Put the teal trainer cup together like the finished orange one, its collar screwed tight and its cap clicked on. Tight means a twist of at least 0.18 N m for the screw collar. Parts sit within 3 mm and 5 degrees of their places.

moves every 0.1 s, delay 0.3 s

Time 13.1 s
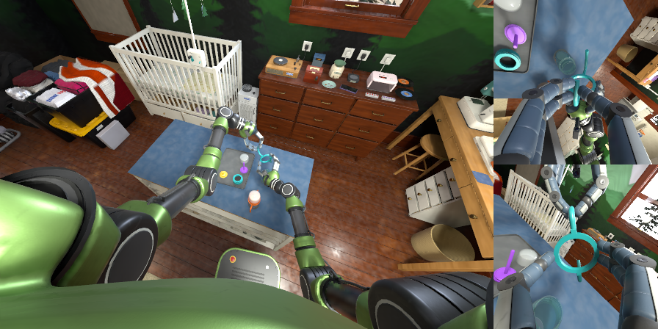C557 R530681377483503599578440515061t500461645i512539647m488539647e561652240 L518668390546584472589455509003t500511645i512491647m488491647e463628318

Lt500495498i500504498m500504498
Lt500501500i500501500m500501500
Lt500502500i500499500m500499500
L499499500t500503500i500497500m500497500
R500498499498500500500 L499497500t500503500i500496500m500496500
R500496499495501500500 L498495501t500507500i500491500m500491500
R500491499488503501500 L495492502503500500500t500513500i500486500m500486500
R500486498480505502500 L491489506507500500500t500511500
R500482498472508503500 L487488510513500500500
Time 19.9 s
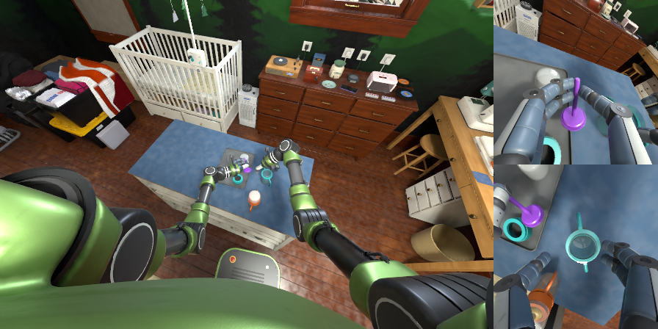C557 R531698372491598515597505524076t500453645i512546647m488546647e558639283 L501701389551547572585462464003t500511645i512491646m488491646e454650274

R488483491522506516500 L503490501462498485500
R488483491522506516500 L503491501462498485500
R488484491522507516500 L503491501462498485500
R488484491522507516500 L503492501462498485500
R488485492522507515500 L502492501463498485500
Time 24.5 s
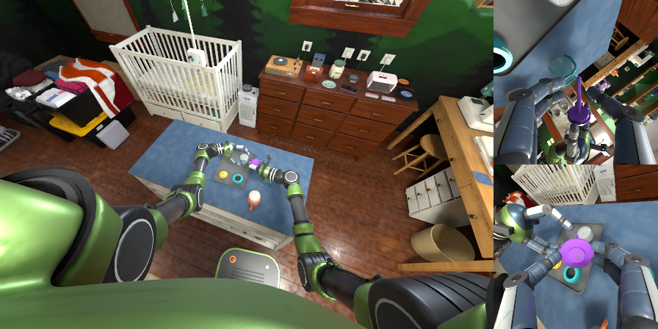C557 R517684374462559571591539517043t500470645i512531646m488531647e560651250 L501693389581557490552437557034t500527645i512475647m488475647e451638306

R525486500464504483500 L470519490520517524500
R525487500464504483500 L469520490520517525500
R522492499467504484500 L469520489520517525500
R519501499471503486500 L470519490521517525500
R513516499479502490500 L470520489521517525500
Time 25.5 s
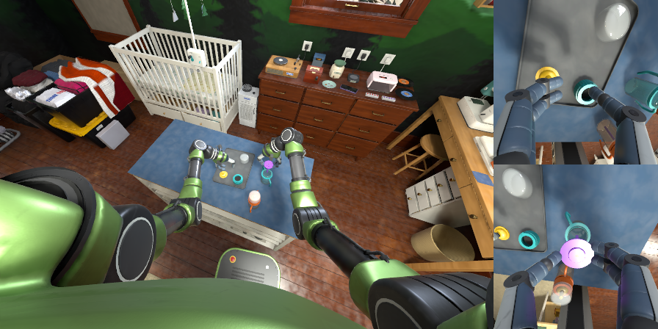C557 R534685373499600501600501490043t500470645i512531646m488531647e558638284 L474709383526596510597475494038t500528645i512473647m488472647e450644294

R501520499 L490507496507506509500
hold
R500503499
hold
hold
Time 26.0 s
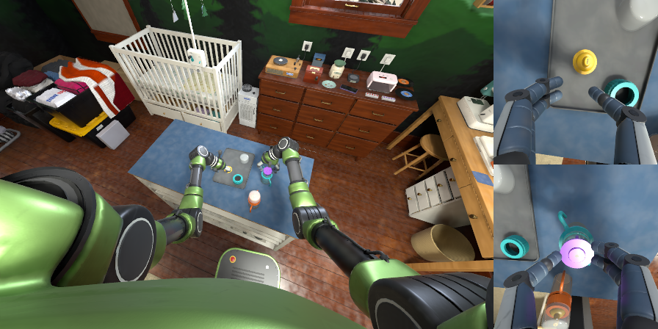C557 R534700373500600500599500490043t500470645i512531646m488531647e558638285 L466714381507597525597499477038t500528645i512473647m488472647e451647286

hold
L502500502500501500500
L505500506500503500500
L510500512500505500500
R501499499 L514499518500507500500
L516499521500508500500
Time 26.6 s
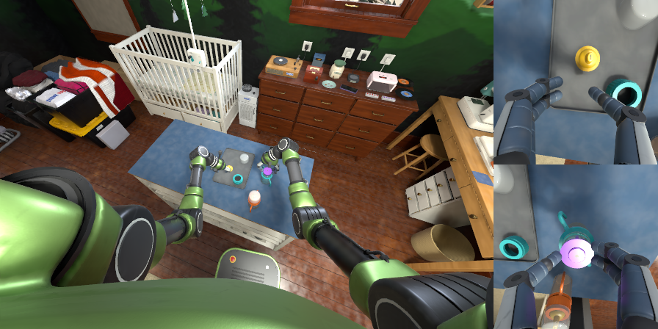C557 R534700373500600500599500490043t500470645i512531646m488531647e558638284 L466715381506597525597500476038t500528645i512473647m488472647e451647285

L516498522500508500500
L514498518
L510498512500503500500
L505498506
hold
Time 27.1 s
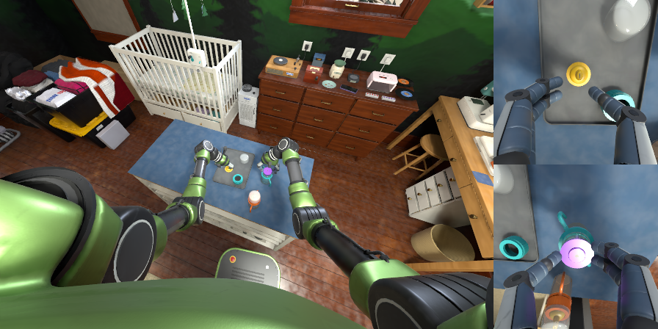C557 R534700373500600500599500490043t500470645i512531646m488531647e558638284 L472715389509597524594500466038t500528645i512473647m488472647e452643295

hold
L501499499
hold
hold
hold
L500501499t500497500i500504500m500504500
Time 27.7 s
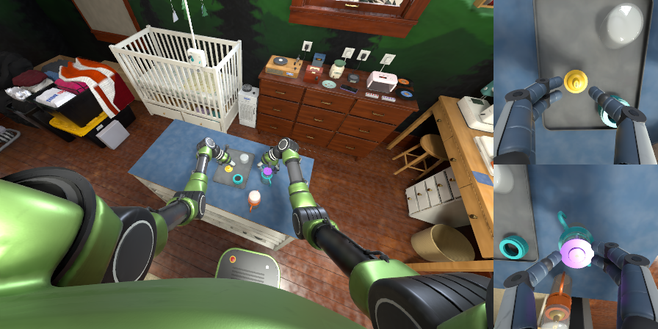C557 R534700373500600500599500490043t500470645i512531646m488531647e558638284 L474715392509597524594500465038t500528645i512473647m488472647e453641300

R500500499499500501500t500508498i500493499m500493498 L501504499501501500500t500496500i500505500m500505500
R499501499i500494499 L501508500i500505500m500505500
R499503499t500507499m500494499 L501512500t500496500i500505500m500505500
R500504498i500495499 L501514501t500496500i500505500m500505500
R500506498t500507499 L501514500t500496500i500505500m500505500
R500506498t500507499 L501510500t500496500i500505500m500505500
R500506499 L501507500t500496500i500505500m500505500
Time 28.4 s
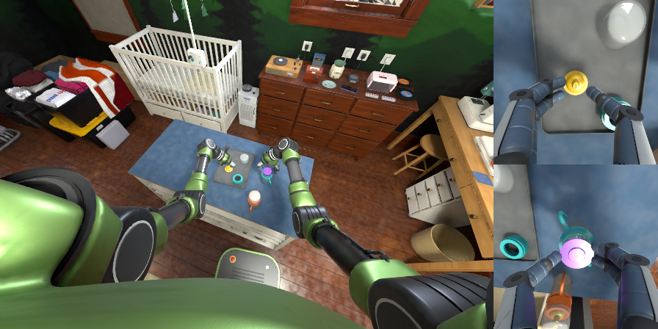C557 R534701373499600499599501490044t500470645i512531646m488531646e558638285 L474717392509597525593500464030t500524645i512477647m488477647e453640301

R500504499 Lt500496500i500505500m500505500
R501503499t500506499m500495499 Lt500496500i500505500m500505500
Lt500496500i500505500m500505500
Lt500496501i500505500m500505500
Lt500496501i500505500m500505500
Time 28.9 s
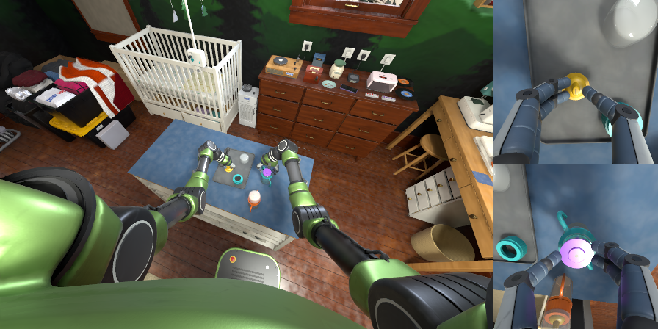C557 R534703372499600499599501490044t500470645i512531646m488531646e558637285 L474722393509596525593500464016t500518645i512485647m488485647e453639303

Lt500495500i500505500m500505500
R500500499 Lt500499500i500503500m500501500
Lt500496498i500503498m500504498
Lt500492496i500505497m500506497
Lt500493497i500503498m500505498
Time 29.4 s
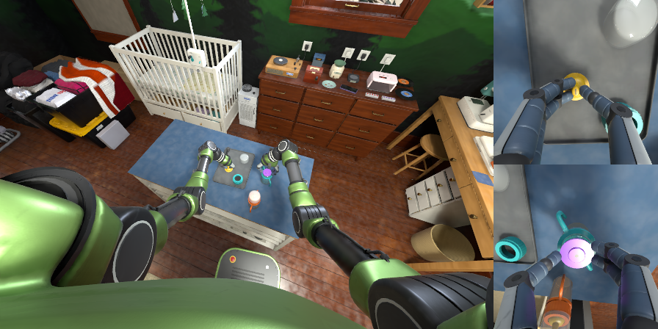C557 R534704373499600499599501490044t500470645i512531646m488531646e558637285 L474722393509596525593500464006t500514646i512492647m488490648e453639303

R500499499500500501500 Lt500495498m500504498
hold
hold
hold
Rt500503500i500498500m500497500
R500498499t500501500i500499500m500499500
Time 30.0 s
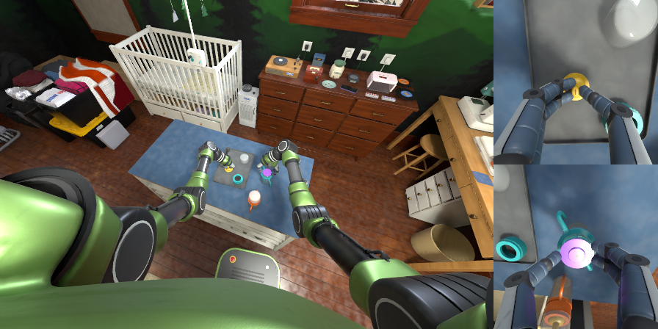C557 R534704373498600499599501490044t500470645i512531646m488531646e558637285 L474722393509596525593500464004t500513645i512492647m488490647e453639303

Rt500499500i500502500m500502500
R500497499t500497500i500503500m500503500
R501495499t500496500i500504500m500504500 L501496499
R501493499502500500500t500491500i500508500m500508500 L504491498
R501491497506499500500t500484500i500515500m500515500 L512482495500499500500
R502490494512497501500t500478500i500522500m500522500 L521473492500497500500
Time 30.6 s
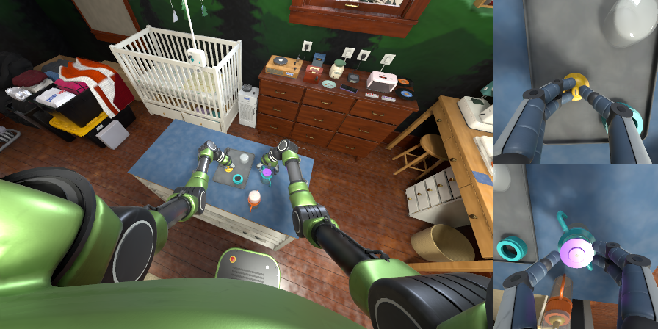C557 R534703373498600499599502490049t500467646i512533647m488533647e558637285 L474722393509596525593500464004t500513645i512492647m488490647e453639303

R502493491521495502500i500517500m500517500 L533465487500495500500
R504499488528493502500 L544461483500493500500
R504506486534493503500 L553460480500490501500
R504509485536492503500 L557461479500488501500m500505498
R504512485537492503500 L560464479500485500500t500495498i500504498
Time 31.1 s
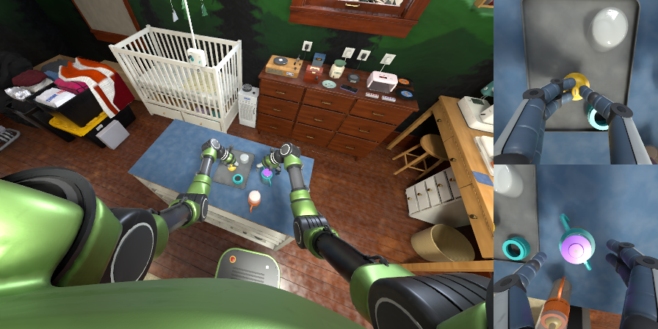C557 R534701371497599515600504494093t500444646i512555647m488555647e559642277 L482713390508597525595500468004t500513645i512492647m488490647e455642298

R505513485538492503500 L560467479500482500500t500494498
R505515485538492503500 L562472479500479500500
R505516484538492503500 L563475478500477500500
R506518483538492503500 L563480477500475500500
R506520481538492502500 L561485478500475500500
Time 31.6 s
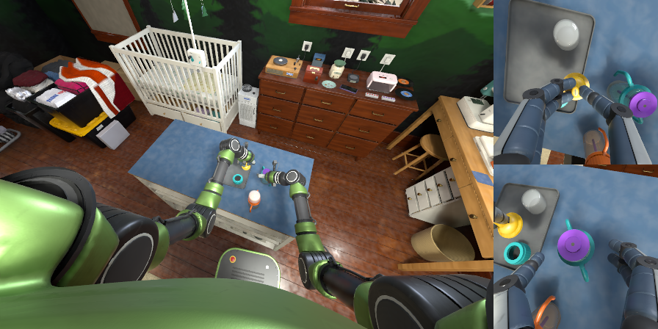C557 R535705367487578561599508510097t500443646i512556647m488556647e561651251 L506698382501597526599502488004t500512645i512492646m488490647e462646288

R507522480535493502500 L552493482500478500500
R507522480532494502500 L539501486500483500500
R506519483525495502500 L523505492500489500500
R504513487517497501500 L511506495
R502507492 L503505498
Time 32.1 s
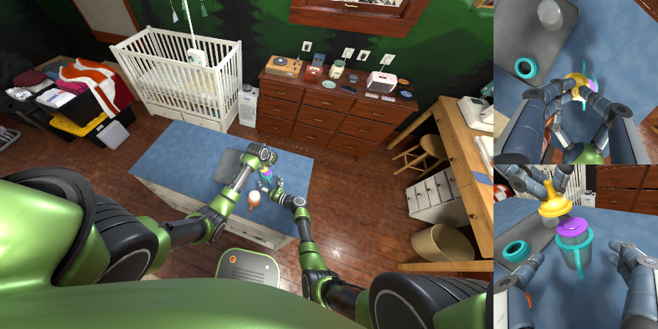C557 R537712361475536590597504525097t500443646i512556647m488556647e561652239 L530691375491597524597503522004t500512645i512492646m488490647e470646285

R500502496504499500500
hold
hold
R500500499
hold
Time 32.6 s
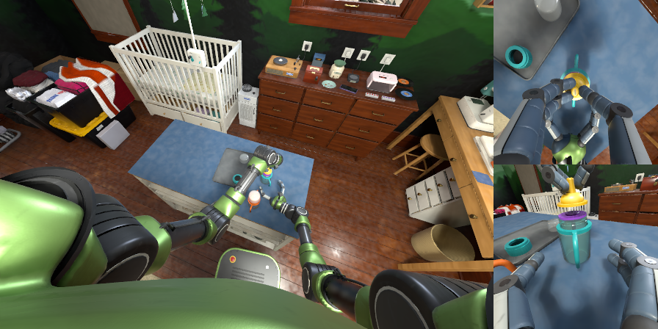C557 R539717357471517594596500529097t500443646i512556647m488556647e562652243 L535694373490597523596503529004t500512645i512492646m488490647e473645284

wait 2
R499499499
L499500499499500501500
L499502499
L499505500498500501500
L499507499
L499507500
L499506499
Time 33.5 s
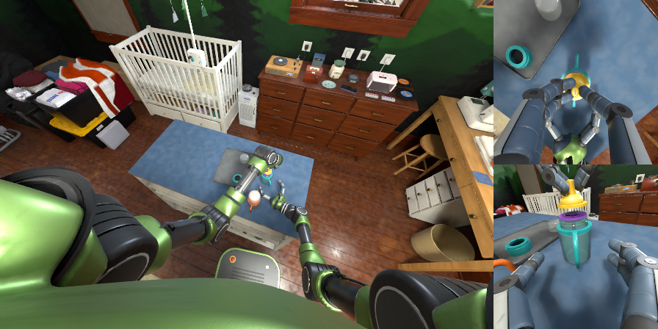C557 R539717357471517594596500529097t500443646i512556647m488556647e562652243 L534694373489597523596504529004t500512645i512492646m488490647e474645285

L499504499
hold
hold
hold
L499498499
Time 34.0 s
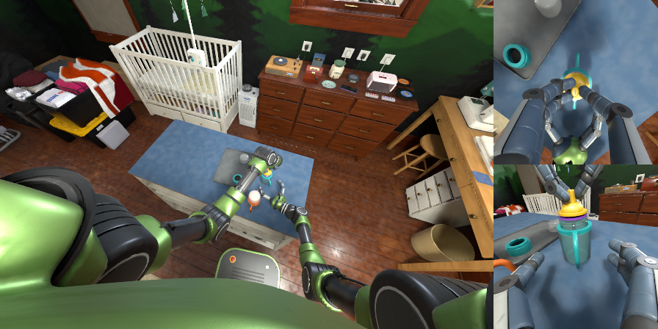C557 R539717357471517594596500529097t500443646i512556647m488556647e562652243 L534697373489597521596505529004t500512645i512492646m488490647e474645285

L499495499
L499492499
L500489499
L500490499
L500491500
hold
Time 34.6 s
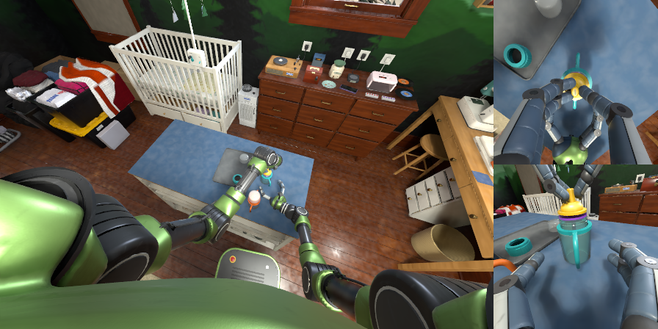C557 R539717357471517594596500529097t500443646i512556647m488556647e562652243 L534696373489597521596505529004t500512645i512492646m488490647e474645285

hold
hold
hold
L500500499
L500502499
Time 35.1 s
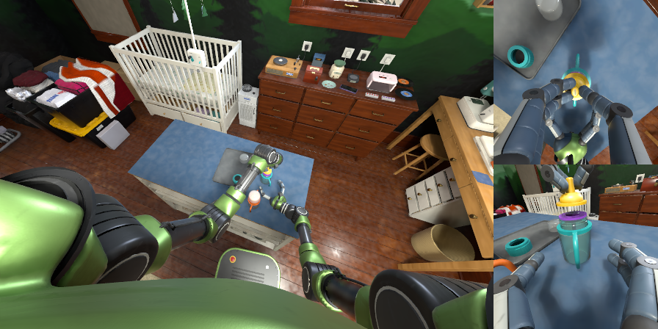C557 R539717357471517594596500529097t500443646i512556647m488556647e562652243 L534693373489597521596505529004t500512645i512492646m488490647e474645286

L500504499500500501500
L500506499
L500507499
L499507499
L499506499
L499505499
hold
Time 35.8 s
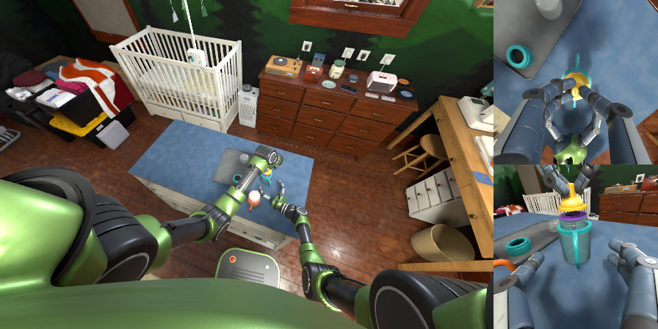C557 R539717357471517594596500529097t500443646i512556647m488556647e562652243 L534695373488597521596506529004t500512645i512492646m488490647e474645286

hold
hold
hold
Lt500497499i500502500m500503499
L500499500t500501500i500501500m500501500
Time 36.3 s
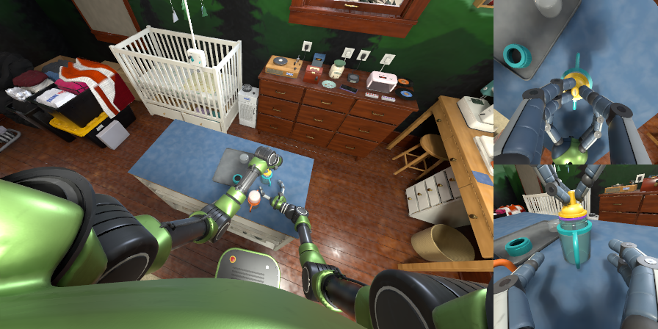C557 R539717357471517594596500529097t500443646i512556647m488556647e562652243 L534697373488597521596506529004t500512645i512492646m488490647e474645286

Lt500502500i500499500m500498500
L500498500t500503500i500497500m500497500
L499495499t500503500i500496500m500496500
L497492499t500507500i500490500m500492500
L488485499499500500500t500515500i500483500m500484500
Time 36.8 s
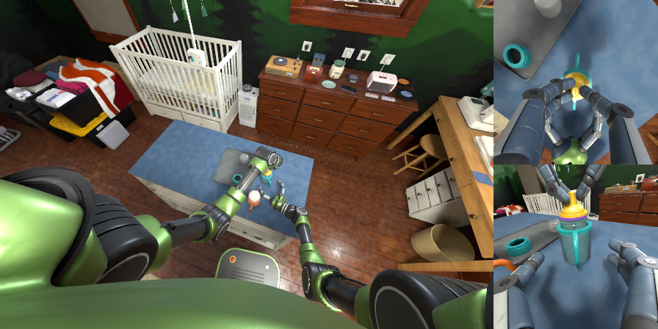C557 R539717357471517594596500529097t500443646i512556647m488556647e562652243 L534697373488597521596506529007t500514646i512491647m488489647e474645286

L477481499t500522500i500477500m500478500
L460483499497499499500t500526500i500473500m500474500
L446492499495499499500t500526500i500473500m500473500
L438507499492499499500t500517499
L436521499491500499500m500489499
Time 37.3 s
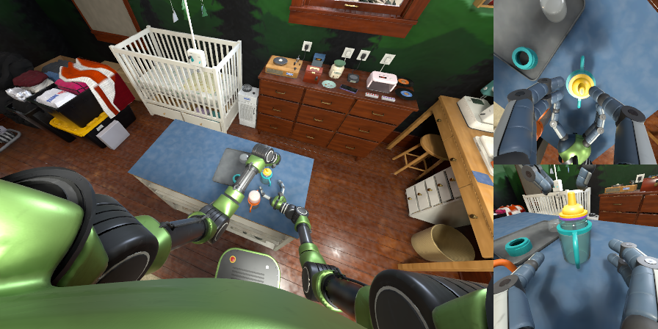C557 R539717357471517594596500529097t500443646i512556647m488556647e562652243 L531693373488597521596506529037t500528646i512475647m488474647e473645285

L440535500490500499500
L445544499490499499500t500501500
L453548500490499499500
L460547499491499499500
L470538500494499499500
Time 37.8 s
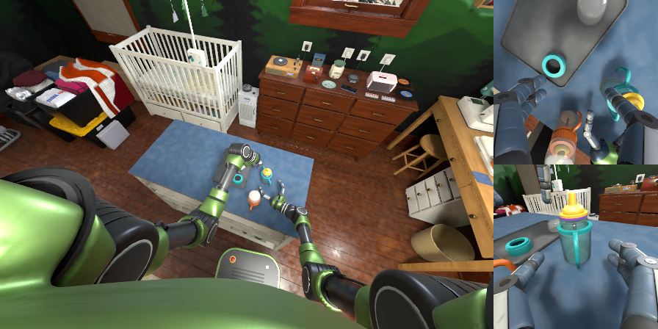C557 R539717357471517594596500529097t500443646i512556647m488556647e563652243 L505699373490599509596507529088t500553645i512448647m488448647e464648282

L480527499496500499500
L489515499
L495506499499500500500
hold
L500499499
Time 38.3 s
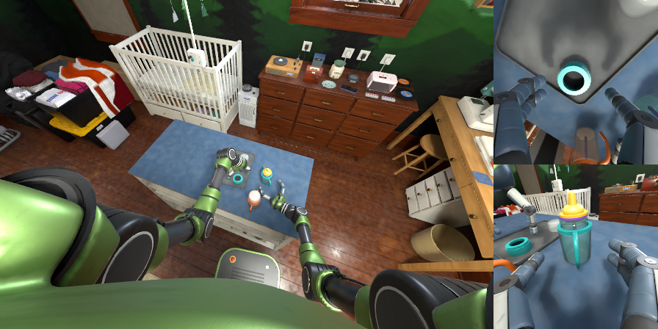C557 R539717357471517594596500529097t500443646i512556647m488556647e563652243 L491716373492600498595508529089t500554645i512448647m488447647e460647285

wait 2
L500502499t500494500i500504500m500505500
L499506499
L499511498i500504500m500505500
L498515498t500495500i500504500m500505500
L499516498t500495500i500504500m500505500
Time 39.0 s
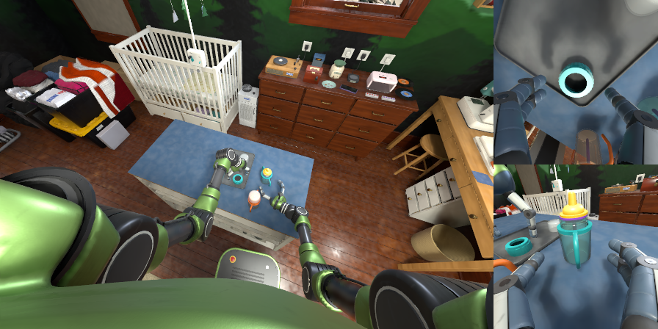C557 R539717357471517594596500529097t500443646i512556647m488556647e562652243 L490717373492600497595509529088t500554645i512448647m488447647e459647285

L499516499t500495500i500504500m500505500
L499512499t500495500i500505500m500505500
L499509500t500495500i500505500m500505500
Lt500495500i500505500m500505500
Lt500495500i500505500m500505500
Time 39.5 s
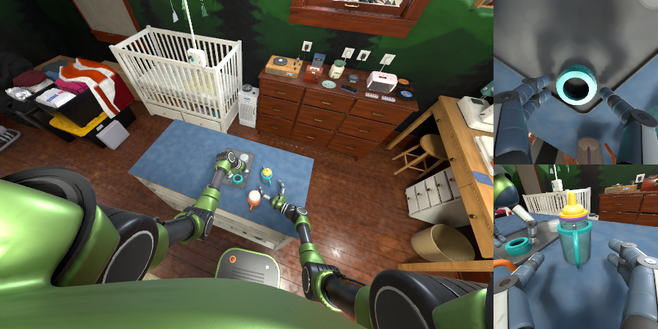C557 R539717357471517594596500529097t500443646i512556647m488556647e562652243 L490723372492600497595509529072t500544645i512455647m488456646e460647286

Lt500495500i500505500m500505500
Lt500500501i500505500m500501500
Lt500499500i500501500
Lt500491498i500506499m500507499
Lt500481496i500512498m500513498
Lt500476494i500517497m500518497
Lt500478495i500517497
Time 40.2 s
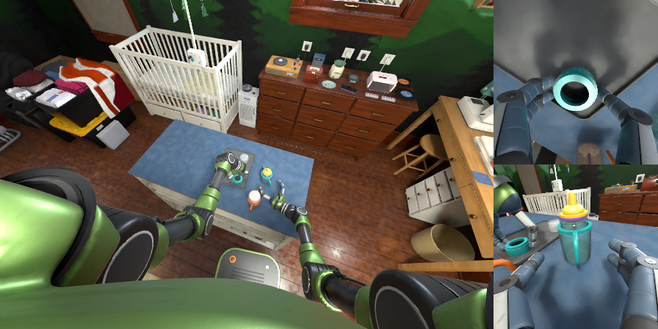C557 R539717357471517594596500529097t500443646i512556647m488556647e562652243 L490725373492600498595509529059t500538646i512462647m488462646e460647287

Lt500478495i500519497m500520497
L500497499
L501493499m500519497
L504484499500498500500
L509471499500496500500
L517458500500493500500
L526447500500490500500
L535443499500487500500
